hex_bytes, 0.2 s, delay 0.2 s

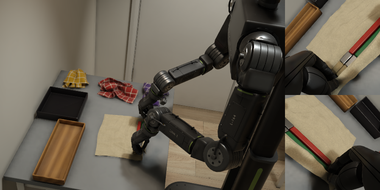R 138 1060 1153, 28 96 -2, -96 28 7, 0, tips 12 42 101, 18 49 107, 3 45 106, -11 39 102, -23 41 92. L 114 1062 967, 28 96 -7, 94 -29 -19, 0, tips 13 -40 101, 14 -50 105, 3 -46 104, -11 -43 102, -24 -45 92. Base. Camera 1111, 7 63 77, 99 -11 0

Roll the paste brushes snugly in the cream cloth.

8027FB7FF800800800FFF800800800800800800800800800800800800800800800800800800800800800FFF800800800800800800800800800800800800800800800800800800
